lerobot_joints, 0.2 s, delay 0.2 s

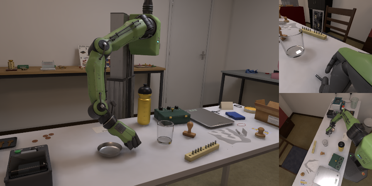R joints -52 60 57 44 94, 152 -551 756, 14 47 -87, 94 -34 -3, 4, tips 18 33 106, 18 61 108, 6 44 74, -10 40 66. Torso joints 738. Base. Camera 403 -1352 1196, -27 93 -24, 96 28 4
{"j1.pos": -52.1, "j2.pos": 60.0, "j3.pos": 57.2, "j4.pos": 43.8, "j5.pos": 93.9, "grip.pos": 4, "thumb_x.pos": 17.7, "thumb_y.pos": 33.2, "thumb_z.pos": 106.1, "index_x.pos": 18.0, "index_y.pos": 60.6, "index_z.pos": 108.2, "middle_x.pos": 5.9, "middle_y.pos": 43.7, "middle_z.pos": 74.0, "ring_x.pos": -9.9, "ring_y.pos": 40.4, "ring_z.pos": 65.6, "t1.pos": 737.6, "forward.pos": 0.0, "left.pos": 0.0, "turn_left.pos": 0.0}

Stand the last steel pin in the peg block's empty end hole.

{"j1.pos": -50.9, "j2.pos": 57.4, "j3.pos": 59.8, "j4.pos": 38.9, "j5.pos": 91.4, "grip.pos": 4, "thumb_x.pos": 17.7, "thumb_y.pos": 33.6, "thumb_z.pos": 106.7, "index_x.pos": 17.9, "index_y.pos": 60.3, "index_z.pos": 108.0, "middle_x.pos": 6.2, "middle_y.pos": 44.0, "middle_z.pos": 73.6, "ring_x.pos": -9.9, "ring_y.pos": 40.5, "ring_z.pos": 65.6, "t1.pos": 737.6, "forward.pos": 0.1, "left.pos": 0.0, "turn_left.pos": 0.0}
